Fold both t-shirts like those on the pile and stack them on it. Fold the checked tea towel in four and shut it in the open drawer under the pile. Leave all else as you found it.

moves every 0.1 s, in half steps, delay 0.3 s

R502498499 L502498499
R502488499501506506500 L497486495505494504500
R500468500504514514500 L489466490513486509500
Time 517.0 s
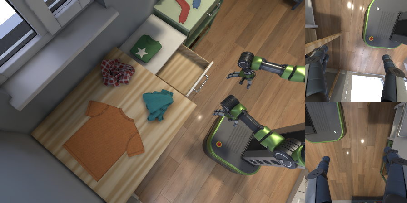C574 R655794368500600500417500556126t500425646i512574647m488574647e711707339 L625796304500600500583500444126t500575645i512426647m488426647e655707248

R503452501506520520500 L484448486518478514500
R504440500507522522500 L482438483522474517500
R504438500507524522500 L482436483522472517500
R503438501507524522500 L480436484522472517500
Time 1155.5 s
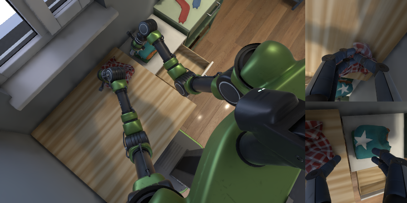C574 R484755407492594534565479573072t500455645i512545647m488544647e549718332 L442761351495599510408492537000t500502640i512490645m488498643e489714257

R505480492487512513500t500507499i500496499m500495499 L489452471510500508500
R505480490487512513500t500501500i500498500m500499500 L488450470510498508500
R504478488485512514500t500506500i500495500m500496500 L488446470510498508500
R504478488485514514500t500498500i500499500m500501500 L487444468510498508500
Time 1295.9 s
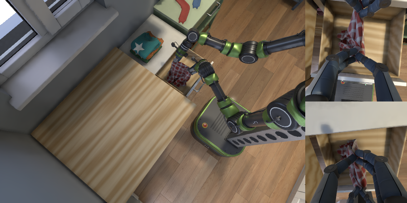C574 R552795410491599506562501579000t500494645i512506646m488505646e648737390 L575795392464590523560504580000t500506645i512495647m488493645e626753289

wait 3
R505504504 L507504503
R508508509 L510508508
R511514514 L513514513
R512516516 L514516515
R515520517 L515518517
R516520518 L518518517
R516522518 L519520519
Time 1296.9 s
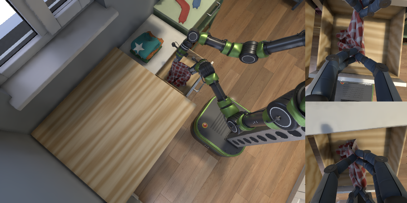C574 R552796411491599506561501579000t500494645i512506646m488505646e649737390 L575796392464590523560504580000t500506645i512495647m488493645e626753290

R517522520 L519522519
R518522522 L517524520
R518524522 L518522522
R518524522 L518522522
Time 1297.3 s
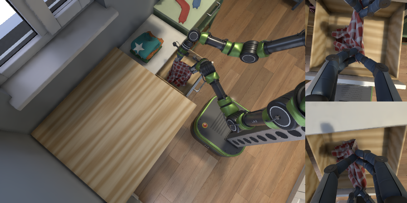C574 R555800414491599506562501579000t500494645i512506646m488505646e650738391 L578800396464590523560504580000t500506645i512495647m488493645e626753291

R518524522 L520524521
R518524522 L520524521
R518524522 L520524521
R517522520 L518522522
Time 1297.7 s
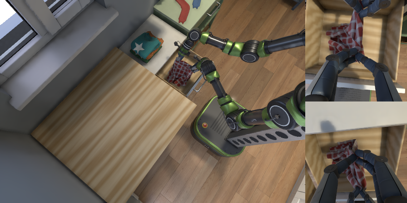C574 R558805418491599506561501579000t500494645i512506646m488505646e652738392 L581805400464590523560504580000t500506645i512495647m488493645e625753294

R517522520 L518522522
R517522520 L518522517
R517520520 L518520517
R516518518 L517518515
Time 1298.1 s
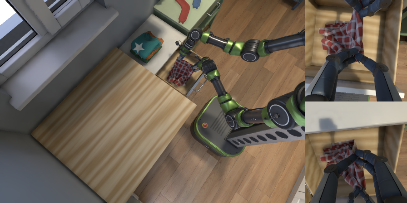C574 R561809421491599506561501579000t500494645i512506646m488505646e653739394 L584809403464590523560504580000t500506645i512495647m488493645e624752296

R515518517 L515518517
R512516516 L514516515
R510514512 L513514513
R507508507
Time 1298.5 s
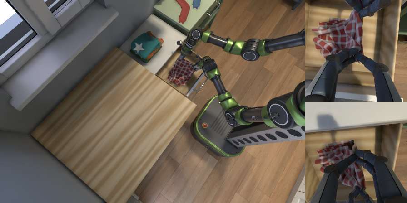C574 R564813425491599506561501579000t500494645i512506646m488505646e654739395 L587813407464590523560504580000t500506645i512495647m488493645e624752299

L504502502
hold
hold
R500498500 L502498499
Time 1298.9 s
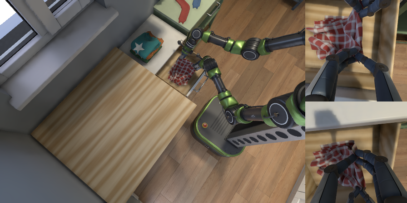C574 R566816428491599506561501579000t500494645i512506646m488505646e654739396 L589816410464590523560504580000t500506645i512495647m488493645e624751301

R502500503 L504502502
R506502506 L506504506
R507504507 L507506507
R508506509 L510506508
R508508509 L510506508
R507508507 L509508506
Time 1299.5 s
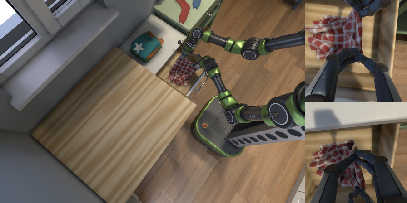C574 R566816429491599506561501579000t500494645i512506646m488505646e654739397 L589816410464590523560504580000t500506645i512495647m488493645e624751302

R506508506 L506508506
R506508506 L506508506
R506508506 L506508506
R506510506 L508510505
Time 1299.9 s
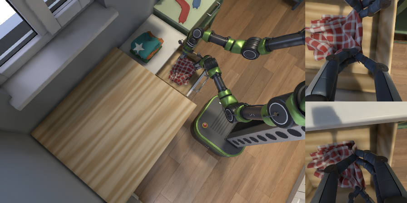C574 R568818430491599506562501579000t500494645i512506646m488505646e654738397 L591818412464590523560504580000t500506645i512495647m488493645e624751303

R505510504 L505510504
R505510504 L505510504
R504510502 L504512502
R504512502 L506512501
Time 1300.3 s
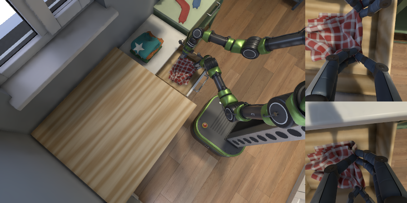C574 R568819431491599506562501579000t500494645i512506646m488505646e654738398 L591820413464590523560504580000t500506645i512495647m488493645e623751304

R504512502 L503512501
R504512502 L503512501
R501512502 L503512501
R502512499 L503512501
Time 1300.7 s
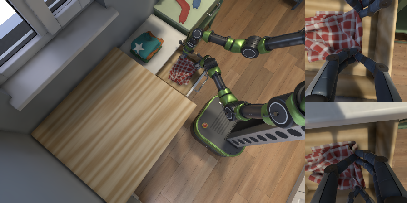C574 R569822432491599506562501579000t500494645i512506646m488505646e654738399 L592822414464590523560504580000t500506645i512495647m488493645e623750306

hold
L502504499
hold
hold
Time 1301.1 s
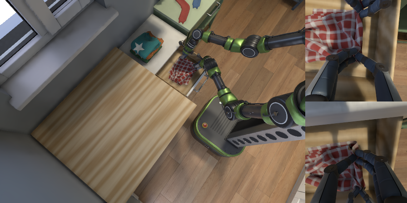C574 R569824433491599506562501579000t500494645i512506646m488505646e653737400 L592824414464590523560504580000t500506645i512495647m488493645e623750307

hold
hold
hold
L501498497
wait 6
R499498498 L501498497
Rt500521488i500484493m500483492 L498498497t500479488i500517490m500514493
R498498497t500506495i500497497m500496496 Lt500494496i500504496m500503498
Rt500498500i500503500m500503500 L500498496t500503500i500497499m500498501
R500498496t500487501i500513501m500514501 L500498496t500514501i500487500m500489501
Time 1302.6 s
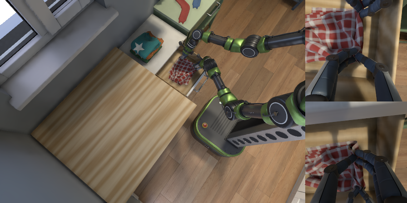C574 R569825432491599506562501579000t500494645i512506646m488505646e653737400 L592825414464590523561504580000t500506645i512495647m488493645e623750307

R500498496t500492501i500507501m500508501 L500498496t500509502i500492501m500493502
R500498496t500485501i500513501m500514500 L498498497t500514501i500486501m500487501
R500498496t500496500i500503500m500504500 L498498497t500504500i500496500m500496500
R500498496t500492500i500508500m500508500 L497498495t500507500i500492500m500492500
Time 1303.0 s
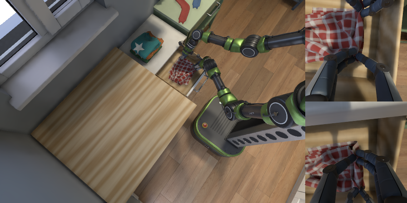C574 R569825432491599506562501579000t500492644i512508645m488507646e652737400 L592825414464590523561504580000t500508644i512493646m488492645e623750306

R500498496t500496500 Li500496500
Rm500504500 Lm500496500
Ri500502500
hold
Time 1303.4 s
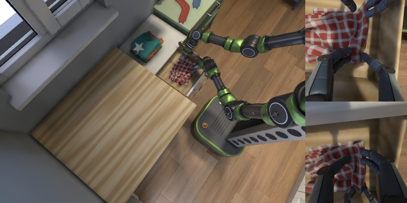C574 R569825432491599506562501579022t500479646i512519647m488519647e652737400 L592825413464590523561503579022t500521646i512481647m488481646e623750306

hold
R501492497 L501494497
R501486497 L501486497
R501478497 L502478499
R502474499 L502474499
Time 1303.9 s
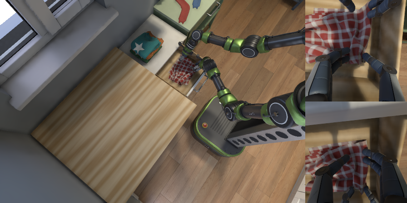C574 R569825431491599506562501579030t500476646i512523647m488523647e652737399 L591825413464590523561504580029t500524646i512477647m488477646e623750306

R500468500 L502468499
R500462500 L502464499
R500458500 L500458500
R503454501 L501454502
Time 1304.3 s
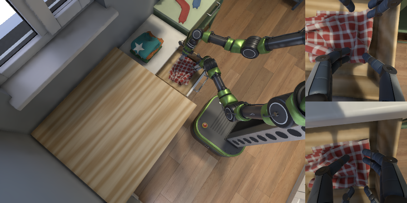C574 R568822431491599506562501579030t500476646i512523647m488523647e653738399 L591822413464590523561503579029t500524646i512477647m488477646e623751305

R503456501 L501454502
R503458501 L503458501
R503464501 L502464499
R502472499 L502472499
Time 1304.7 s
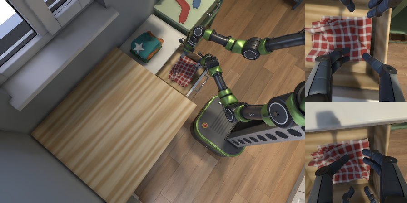C574 R568814432491599506562501579030t500476646i512523647m488523647e655739397 L592814413464590523561503580029t500524646i512477647m488477646e624751303

R502482499 L502482499
hold
hold
hold
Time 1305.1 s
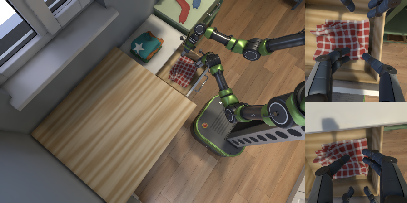C574 R569809432491599506562501579030t500476646i512523647m488523647e657740397 L592809413464590523561503579029t500524646i512477647m488477646e624751303

R506486506501500502500t500505500i500496500m500496500 L494496490499502498500t500504500i500496500m500496500
R513474513t500511500i500489500m500489500 L486494481499504498500t500512500i500488500m500488500
R519464519504500502500t500507498i500495499m500495499 L480492472499506498500t500513500i500487500m500487500
R522460519504502502500t500503500i500498500m500497500 L478492469500508500500
R523458518505500504500t500502499i500499499m500498499 L477490467499508498500
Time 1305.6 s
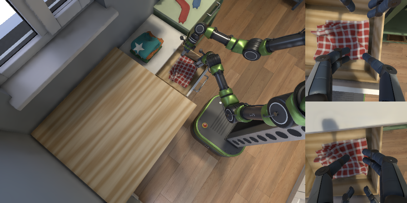C574 R569808432491599506562501579030t500476646i512523647m488523647e657740397 L592808413464590523561504579029t500524646i512477647m488477646e624751303

R526458519t500511496i500491497m500491497 L474490467497508499500
R528460518503500505500t500502500i500498500m500497500 L475490468497510499500
R530462514t500501501i500497501m500497501 L477492467497510499500
R531464511505502504500t500501500i500499500m500499500 L478494469497514502500
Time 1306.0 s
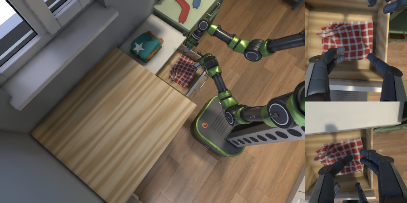C574 R572801435489599508562500579016t500483645i512517646m488517646e661742396 L588807408466591524564503577055t500537646i512465647m488465646e624752299

R531466509505500504500t500513494i500490496m500490496 L478494469495518503500
R535470504506500506500t500501500i500499500m500498500 L478496472493522504500
R539470502507500507500t500505499i500496499m500495499 L478496472492524505500
R547470496507500507500t500492504i500505503m500505503 L479496473490526506500
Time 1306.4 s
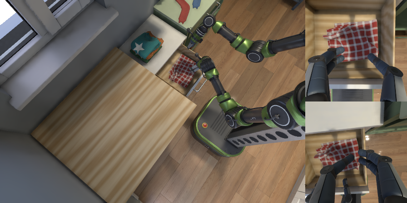C574 R577794439487599510562500578008t500488645i512513646m488512646e665744395 L583805403468592525569504572056t500537646i512464647m488464646e624752297

R553470490507500507500i500503502 L479496473490528506500
R559472484505500508500 L479496473490528506500
R562476482505500508500 L479496473490528506500
R564478479507500507500 L480496475488528507500
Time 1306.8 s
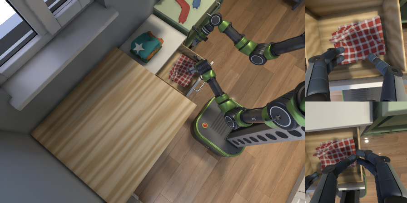C574 R584789439483598514562500578000t500493643i512509645m488507645e671747392 L579805398469592525578510561056t500537646i512464647m488464646e623752296

R564482474507500507500 L480496475488528507500
R562486471507500507500 L481498477491528508500
R561490469505500508500 L482498478491528508500
R556494465508500509500 L483498480490528506500
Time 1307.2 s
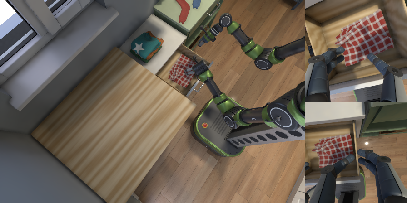C574 R594785436478596517562500578007t500487645i512511647m488511647e681751385 L575804393470592525587516546056t500537646i512464647m488464646e621752297

R552498463508500509500 L484498482488530507500
R548500460508500509500 L487498482488530507500
R547502459506500510500 L487498482488530507500
R544502458506500510500 L488500484488532507500
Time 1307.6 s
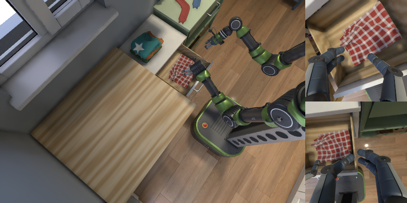C574 R605783431473594521562500579007t500487645i512511647m488511647e692753376 L572804390469592525593523529056t500537646i512464647m488464646e620752298

R542504455507500507500 L489500486488536510500
R540504454507500507500 L490502488488538510500
R540504454507500507500 L488502489488538510500
R538504455506500510500 L489502490488536510500
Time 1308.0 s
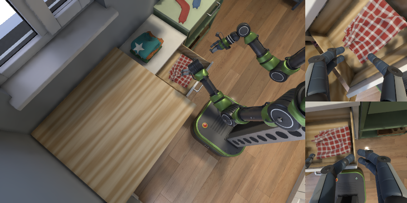C574 R613783424467591526562500578007t500487645i512511647m488511647e703753366 L569804387470592524595529510056t500537646i512464647m488464646e618751300

R535504457506500510500 L491504489486534508500
R530504458507500507500 L494504490488534507500
R527506457506500506500 L492504491489532509500
R523508457506500506500 L493504493489532509500
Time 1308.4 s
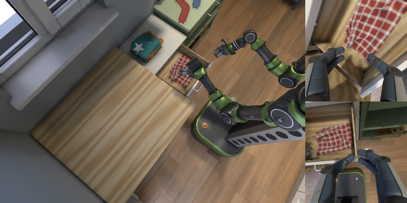C574 R619784417463588529562500578007t500487645i512511647m488511647e713750356 L567805385470592524593534486056t500537646i512464647m488464646e616750303

R520510457504500507500 L493506493489530509500
R517512456504500507500 L494504494491528508500
R514512458504500507500 L496504493490526506500
R513512461504500507500 L497504495492524505500
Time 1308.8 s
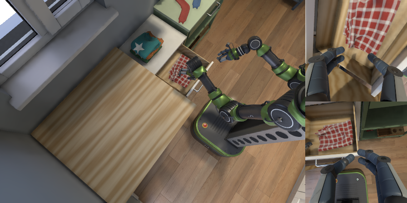C574 R624785409459585533562500578007t500487645i512511647m488511647e723747349 L566806384470592524586537465056t500537646i512464647m488464646e616750304

R511510465 L498504497492522505500
R508506476502500503500 L499502498496516505500
hold
hold
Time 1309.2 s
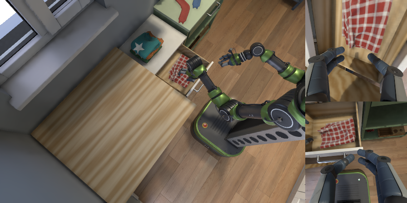C574 R626787402456583535562500578007t500487645i512511647m488511647e732743347 L565807383470592524577538449056t500537646i512464647m488464646e615750306

hold
hold
hold
R501500497
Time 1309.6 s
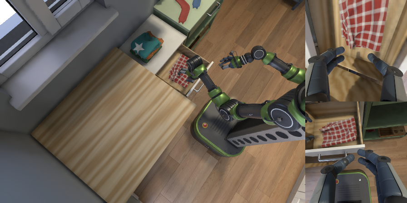C574 R627788399455582536562500578007t500487645i512511647m488511647e736741346 L564807383470592524572539443056t500537646i512464647m488464646e615749306

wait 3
B501500500
B509500500
R499500498 B523500500
B534500500
